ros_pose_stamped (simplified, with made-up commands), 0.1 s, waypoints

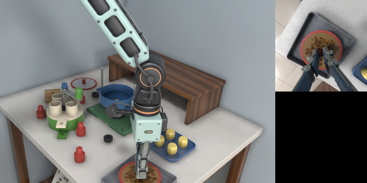R 421 -275 58, -1 0 -100, 58 81 -1, 12. Base. Camera -9 -680 607, 62 63 -48, 73 -68 6
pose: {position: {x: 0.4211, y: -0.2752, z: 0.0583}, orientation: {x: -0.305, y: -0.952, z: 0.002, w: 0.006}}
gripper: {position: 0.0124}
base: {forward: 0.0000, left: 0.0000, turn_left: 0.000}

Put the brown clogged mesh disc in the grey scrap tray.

pose: {position: {x: 0.4205, y: -0.2745, z: 0.0302}, orientation: {x: -0.301, y: -0.954, z: -0.002, w: 0.005}}
gripper: {position: 0.0004}
base: {forward: 0.0001, left: 0.0002, turn_left: 0.000}
